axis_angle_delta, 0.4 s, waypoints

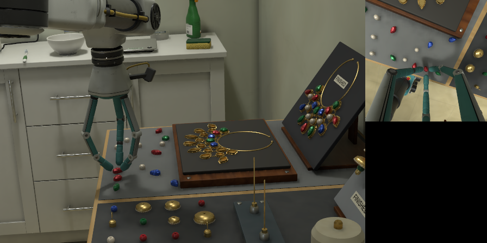R 411 -117 36, 1 0 -100, -10 -99 0, 18, tips 0 -16 199, 13 8 199, -13 8 199. Base. Camera 569 -1212 489, -2 95 -32, 100 1 -4

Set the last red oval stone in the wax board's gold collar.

position: -0.2 0.0 -0.6; rotation: -0.18 0.40 -0.90 0.9; gripper: 1.8; thumb: 0.0 -0.1 0.0; index: 0.1 0.0 0.0; middle: -0.1 0.0 0.0
base: 0.0 0.0 0.0
